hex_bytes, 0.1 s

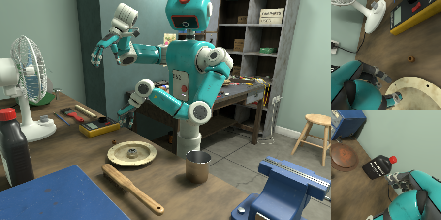R -176 100 720, 0 100 0, -73 0 -68, 63, tips 10 -8 81, 14 69 82, 3 70 83, -8 70 80, -19 69 68. L -137 333 779, 5 100 -6, 100 -5 -7, 10, tips 10 -17 82, 10 -44 83, 4 -29 49, -6 -27 43, -14 -26 39. Camera 1288, 1 33 95, 100 -2 0

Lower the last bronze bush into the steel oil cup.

80080080080080080000080080080080080080080080080080080080080080080086774286282F821854DB8800800800800800800800800800800800800800800800
